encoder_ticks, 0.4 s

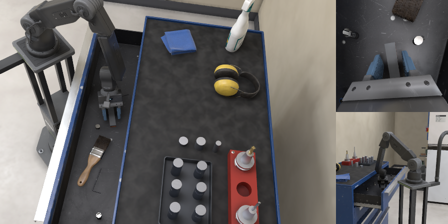R joints -24 46 119 78 -26 152, 377 72 781, 46 -26 -85, -49 -87 0, 46. Camera 1051 -367 2084, -35 41 -84, 65 76 10
1775,2577,3397,2938,1754,3774,46

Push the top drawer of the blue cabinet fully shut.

1782,2529,3410,3011,1756,3682,46
